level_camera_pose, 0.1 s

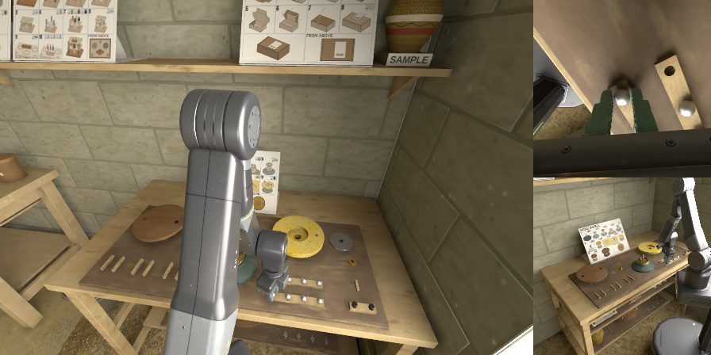R 18 691 395, 0 100 0, 52 0 85, 21. Base. Camera 730, 0 54 84, 100 0 0
R505673349500600500552500585021 B500500500

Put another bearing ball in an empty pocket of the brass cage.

R504673349500600500552500585012
